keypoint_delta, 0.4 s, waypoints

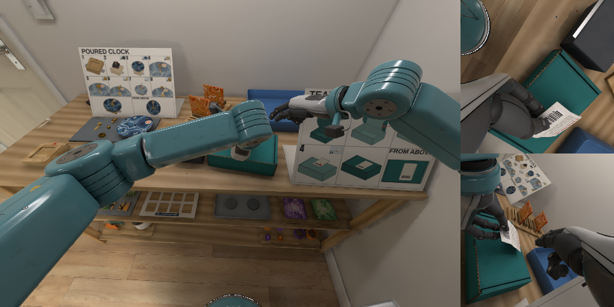R 168 298 368, -7 98 18, -52 -19 83, 0, tips 36 87 99, 29 112 120, 5 40 66. L 42 351 398, 20 35 92, 18 -93 31, 0, tips 15 -39 124, 21 -51 125, 4 -53 125. Base. Camera 485, 0 73 68, 100 0 0

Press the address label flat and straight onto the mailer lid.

R494513512t497492496i500498501m500501498 L501500500498500500502500500t500496499i499502499m500501499 B500500500
